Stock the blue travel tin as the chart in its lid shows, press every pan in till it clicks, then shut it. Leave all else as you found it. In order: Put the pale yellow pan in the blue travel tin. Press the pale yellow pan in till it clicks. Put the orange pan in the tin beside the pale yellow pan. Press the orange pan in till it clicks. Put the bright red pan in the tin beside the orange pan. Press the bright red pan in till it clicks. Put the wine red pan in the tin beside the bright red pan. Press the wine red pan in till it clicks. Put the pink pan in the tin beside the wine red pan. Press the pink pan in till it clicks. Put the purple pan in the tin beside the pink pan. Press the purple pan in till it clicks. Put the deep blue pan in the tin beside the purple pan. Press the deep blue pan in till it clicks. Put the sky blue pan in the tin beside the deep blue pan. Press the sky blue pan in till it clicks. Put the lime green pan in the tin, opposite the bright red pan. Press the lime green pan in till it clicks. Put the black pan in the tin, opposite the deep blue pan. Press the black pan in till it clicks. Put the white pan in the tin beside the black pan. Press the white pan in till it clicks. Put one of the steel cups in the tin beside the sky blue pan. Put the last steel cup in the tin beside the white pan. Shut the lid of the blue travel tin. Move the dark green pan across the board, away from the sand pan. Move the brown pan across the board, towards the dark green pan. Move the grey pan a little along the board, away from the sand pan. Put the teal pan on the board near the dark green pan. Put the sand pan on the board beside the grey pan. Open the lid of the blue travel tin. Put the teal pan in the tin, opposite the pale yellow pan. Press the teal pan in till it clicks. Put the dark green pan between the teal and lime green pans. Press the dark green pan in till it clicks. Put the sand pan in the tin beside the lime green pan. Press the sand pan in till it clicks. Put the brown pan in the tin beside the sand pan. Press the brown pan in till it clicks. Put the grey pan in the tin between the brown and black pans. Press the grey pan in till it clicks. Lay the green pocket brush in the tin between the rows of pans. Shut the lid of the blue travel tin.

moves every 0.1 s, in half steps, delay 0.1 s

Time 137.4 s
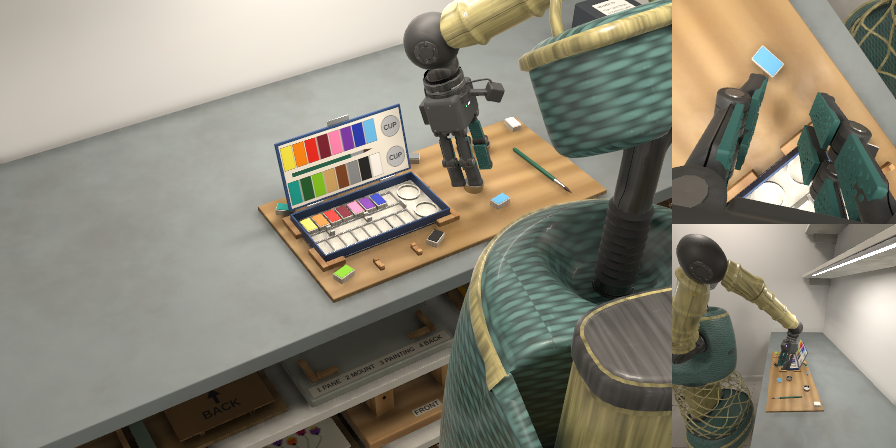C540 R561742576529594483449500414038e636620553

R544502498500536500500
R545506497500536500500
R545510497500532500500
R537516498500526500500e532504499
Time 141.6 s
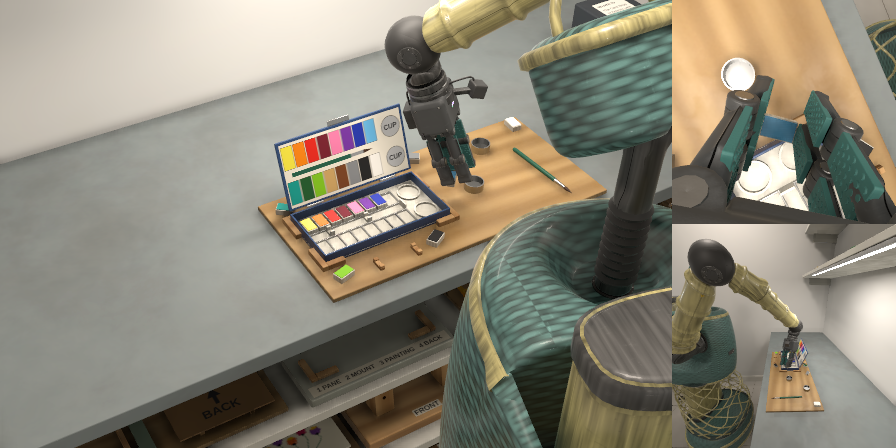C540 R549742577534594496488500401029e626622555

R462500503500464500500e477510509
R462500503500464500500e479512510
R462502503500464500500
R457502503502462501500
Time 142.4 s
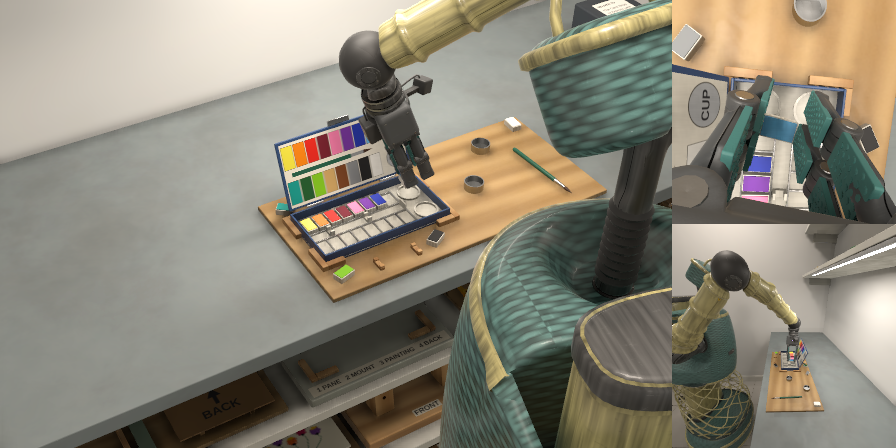C540 R532743579532594513539500408029e614627558

R474522502501482503500
R486514503502490501500
R496504499
hold
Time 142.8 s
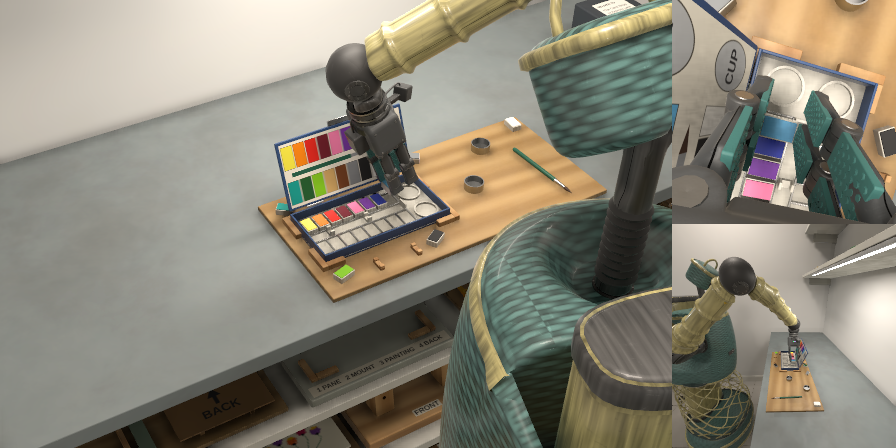C540 R527746579530594517549500413029e611629559

hold
R500510500
R497520501
R497522501
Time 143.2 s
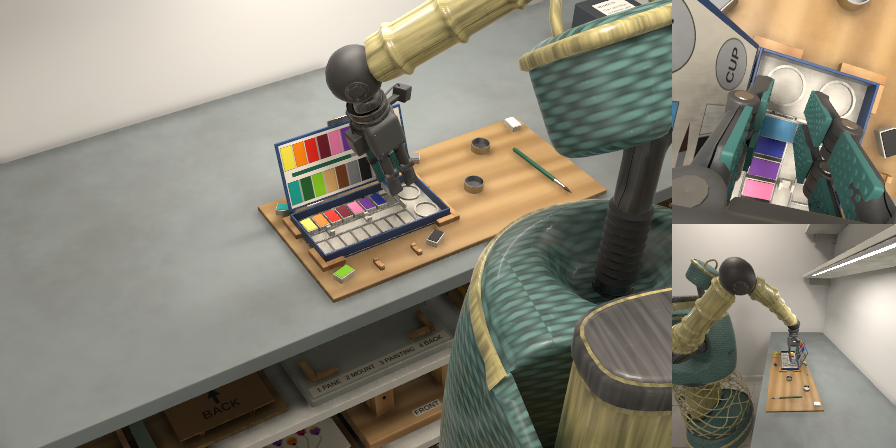C540 R527748579530594517549500413029e610629559

R500518500
R501514498
R500510500
hold
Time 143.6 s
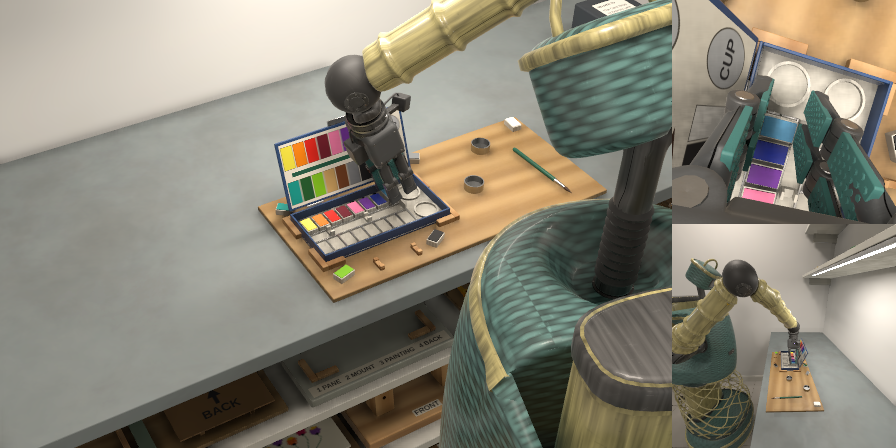C540 R527751579530594517549500413029e609631560

R500502500
hold
hold
R500500500
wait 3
R500500500500500500510
R500500500500500500503
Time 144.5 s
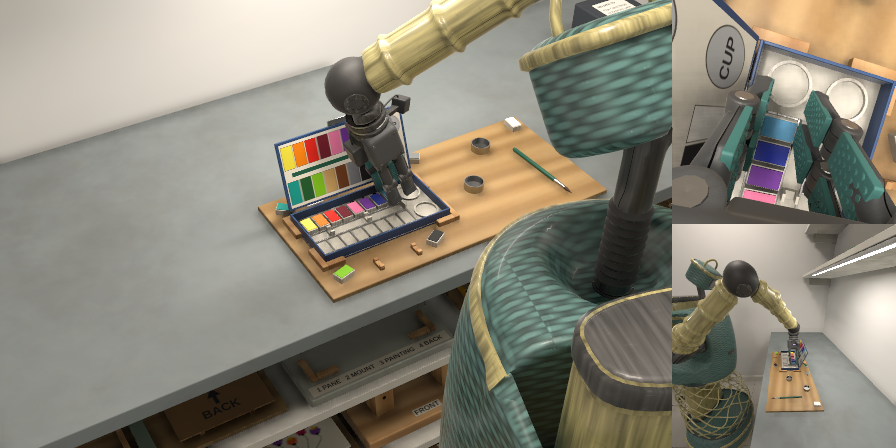C540 R527752579530594517549500413029e609631560

R500498500
R500492500
R503488502
R511490505
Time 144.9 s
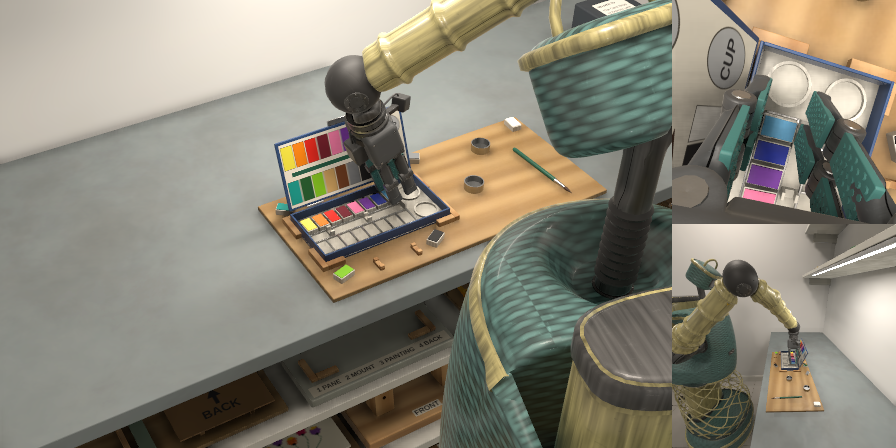C540 R527750579530594517549500413032e609630560

R514494507
hold
R502498501
R500498500500500500468
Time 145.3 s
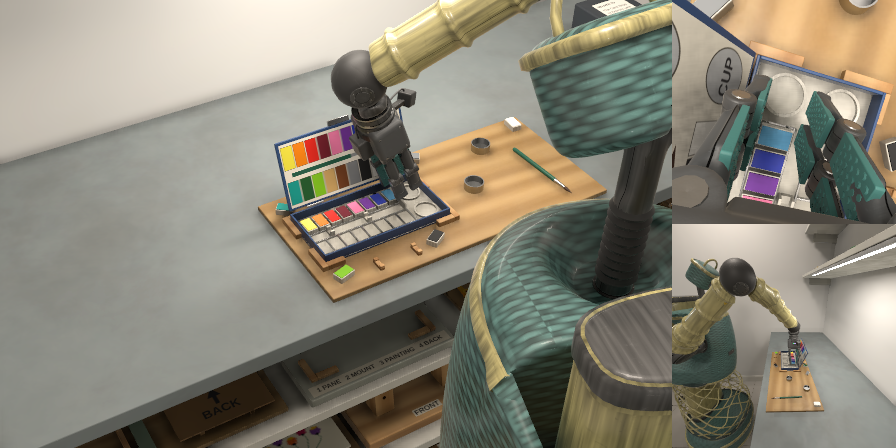C540 R529749580530594517549500413032e611629560

hold
hold
hold
R498502499
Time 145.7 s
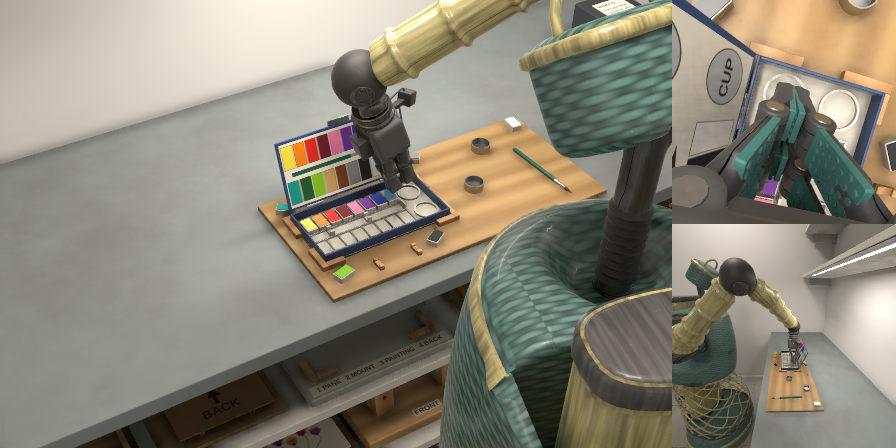C540 R529749580530594517549500413000e612629560

R500512500
R502524501
R502524501
R503524499
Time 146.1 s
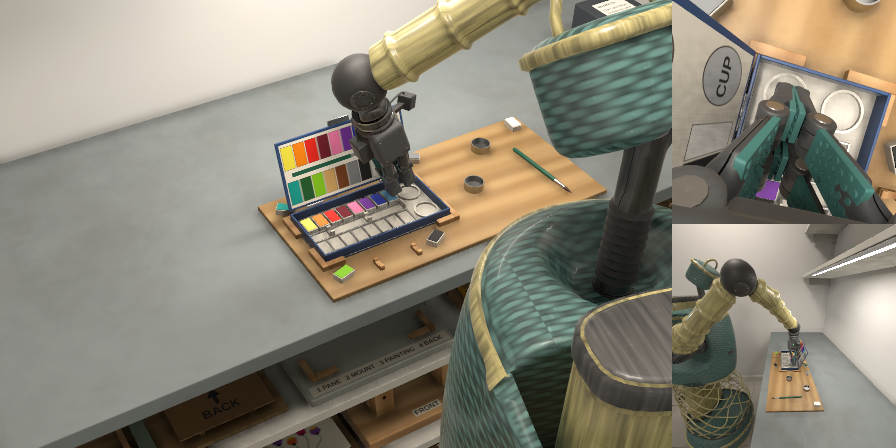C540 R529751581529594517549501413000e611630560

hold
hold
R502508501e498508506
R502492501
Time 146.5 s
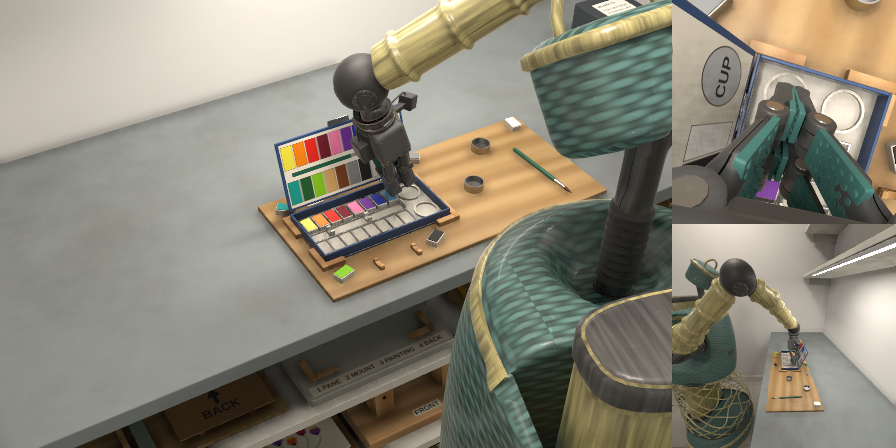C540 R529751581529594517549501413000e612630560

R501474498
R499458494500502500538
R492460480500510500500
R484472466500520500500e485484483
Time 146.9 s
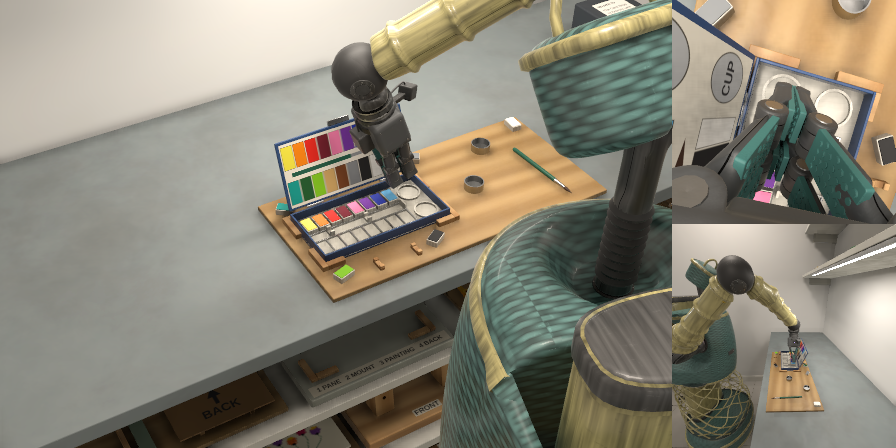C540 R529744578530594515545500411029e612627558

R478482454500530500500e475488483
R475488447500536500500e466488482
R478494447500536500500e464490481
R478498450500536500500e468492483
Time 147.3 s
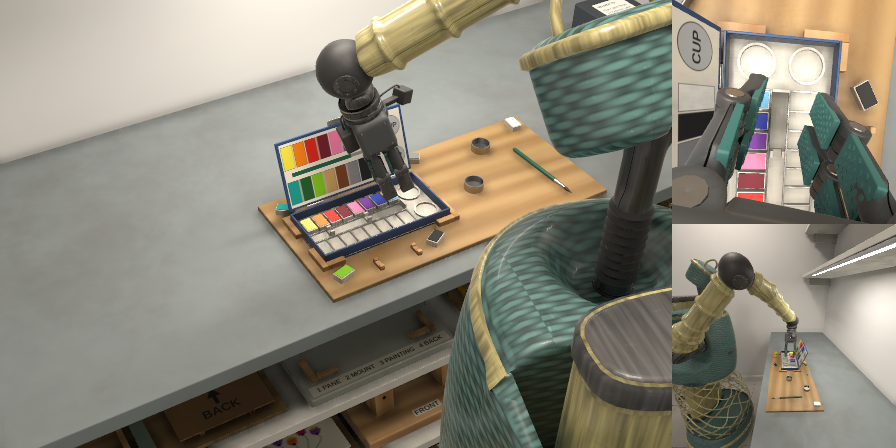C540 R524741568533594509524501403038e606624553

R479500452498538499500
R479500455498538499500
R481502456500538500500
R481500456499538502500
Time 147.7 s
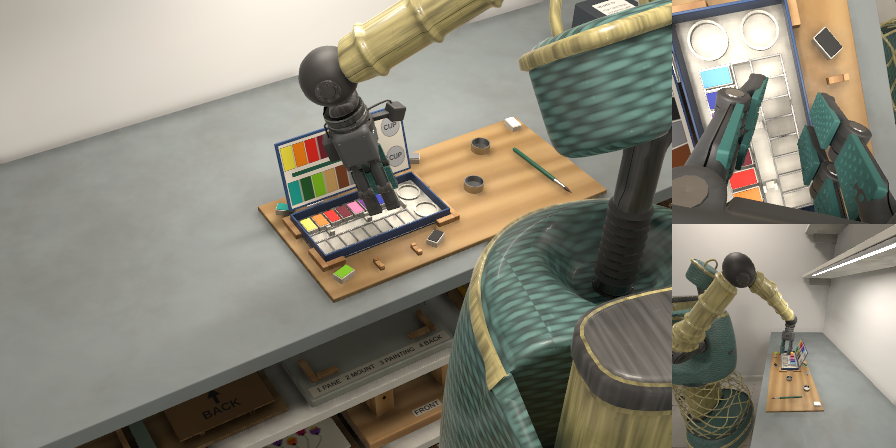C540 R519742557534594498492501400038e599622550

R481500456499538502500e483496489
R480500458500536500500e485496490
R481500456500536500500
R479500455499538502500
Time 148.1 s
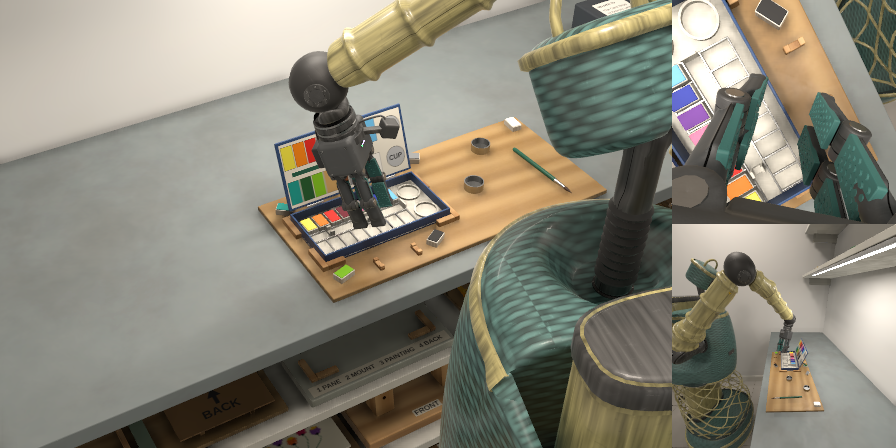C540 R515741549533594489468501405038e595620546

R479502452499538502500
R479502452500536500500
R477506448500536500500
R475510447499536502500
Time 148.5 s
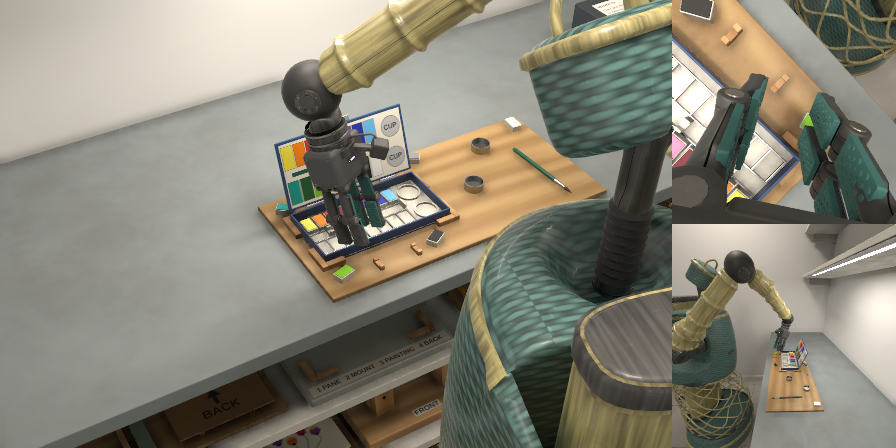C540 R511742538528594481443501418038e591618541

R479518455499528502500
R485522468500520500500e482506498
R492516483e492506504
Re499502504
